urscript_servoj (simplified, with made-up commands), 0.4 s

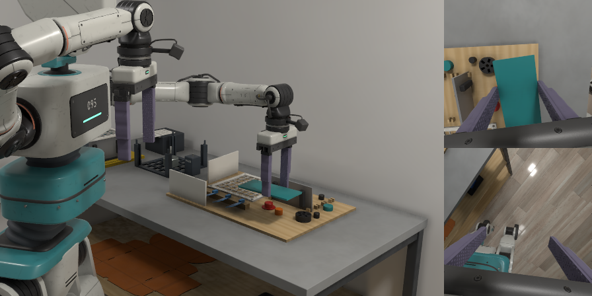R joints 141 44 -103 113 -48 98 -112, 329 -175 1189, 0 0 -100, 0 -100 0, 128. L joints 85 39 -79 74 -96 96 9, 562 266 966, 1 0 -100, -43 -90 0, 78. Torso joints 389. Base. Camera 761 -1284 1521, -21 94 -27, 97 23 2
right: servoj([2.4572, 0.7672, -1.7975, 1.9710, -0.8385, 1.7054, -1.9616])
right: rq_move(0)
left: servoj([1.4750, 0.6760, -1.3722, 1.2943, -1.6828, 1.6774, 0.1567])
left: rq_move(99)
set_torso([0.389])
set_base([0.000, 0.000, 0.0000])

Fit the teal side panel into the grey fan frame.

left: servoj([1.5117, 0.6691, -1.3599, 1.2838, -1.6662, 1.7213, 0.1545])
left: rq_move(119)
set_base([0.000, 0.000, 0.0001])
